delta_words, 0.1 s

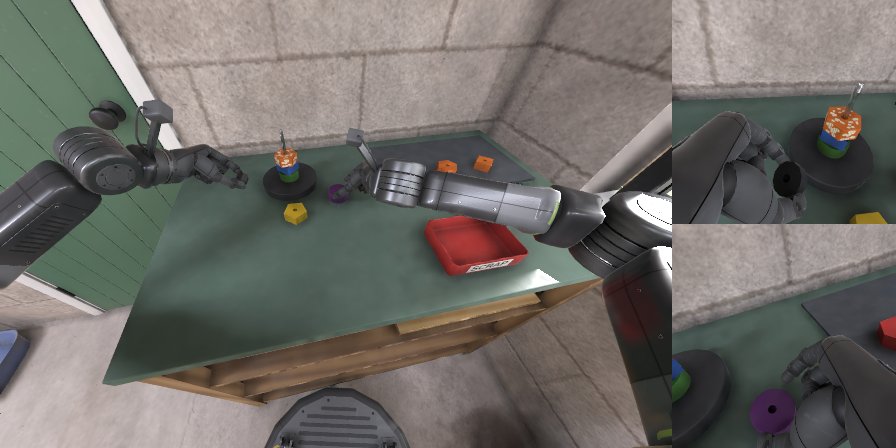R 17 361 450, -63 72 30, 43 0 90, 37, tips 14 10 124, 15 80 126, 6 44 64, -10 42 57, -22 41 51. L -220 307 411, 64 74 20, 30 0 -95, 18, tips 16 -24 124, 16 -69 125, 6 -45 63, -10 -43 56, -22 -42 51. Base. Head 2 39. Camera 403, 0 75 66, 100 0 0

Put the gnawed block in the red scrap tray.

R left 8 up 36 near 3 tipnear 1 cw 2 tipright 1 open 7t501497500i500505500m500500507r501497504l501498506 L up 1 tipaway 0 close 15t501489498i501511497m500501500r500500500l501500501 B500500500
